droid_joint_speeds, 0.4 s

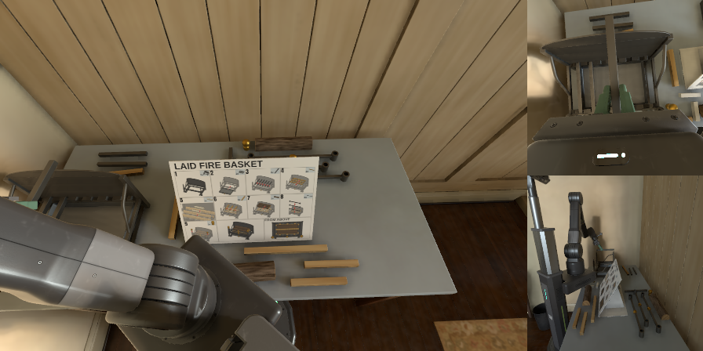R joints -33 31 111 -45 45 119, 487 92 279, 31 -39 -86, -78 -63 1, 15. Torso joints 521. Base. Camera -125 -54 809, 34 -43 -83, -78 -62 0

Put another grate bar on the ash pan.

[-0.05, 0.53, -0.11, -0.34, -0.26, 0.51, 1.00, 0.000, 0.000, 0.000, 0.000]
